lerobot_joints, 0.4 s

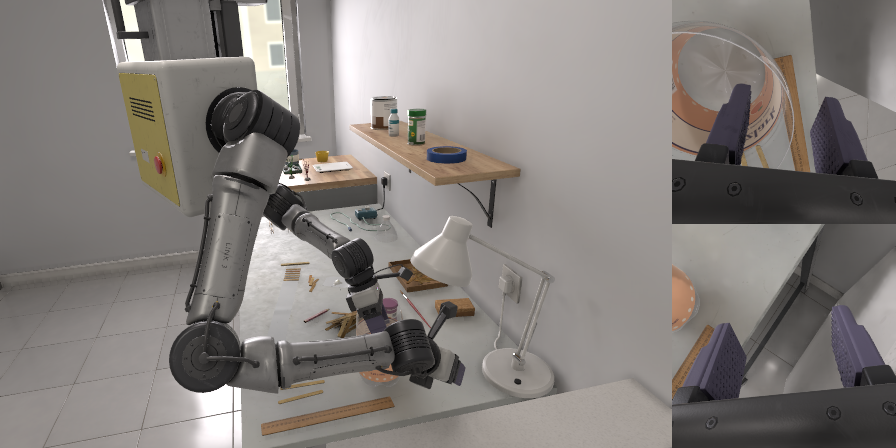R joints -36 15 34 112 61 -53 127, 254 -469 193, 68 14 -72, 27 -96 7, 68. L joints 37 -15 -96 77 28 -67 54, 265 -283 190, 14 -37 -92, -70 -69 17, 49. Torso joints 560. Base. Camera -315 -914 791, 55 75 -37, 79 -61 -4
{"right_j1.pos": -36.4, "right_j2.pos": 14.5, "right_j3.pos": 34.2, "right_j4.pos": 111.8, "right_j5.pos": 61.0, "right_j6.pos": -52.6, "right_j7.pos": 126.5, "right_grip.pos": 73, "left_j1.pos": 37.3, "left_j2.pos": -15.1, "left_j3.pos": -95.5, "left_j4.pos": 76.5, "left_j5.pos": 27.8, "left_j6.pos": -67.2, "left_j7.pos": 54.3, "left_grip.pos": 52, "t1.pos": 559.9, "forward.pos": 0.0, "left.pos": 0.0, "turn_left.pos": 0.0}

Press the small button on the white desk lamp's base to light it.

{"right_j1.pos": -24.2, "right_j2.pos": 7.6, "right_j3.pos": 34.0, "right_j4.pos": 105.6, "right_j5.pos": 42.1, "right_j6.pos": -51.7, "right_j7.pos": 142.4, "right_grip.pos": 13, "left_j1.pos": 39.0, "left_j2.pos": -11.3, "left_j3.pos": -93.8, "left_j4.pos": 88.2, "left_j5.pos": 28.2, "left_j6.pos": -74.7, "left_j7.pos": 56.7, "left_grip.pos": 100, "t1.pos": 559.9, "forward.pos": 0.1, "left.pos": 0.2, "turn_left.pos": 0.0}
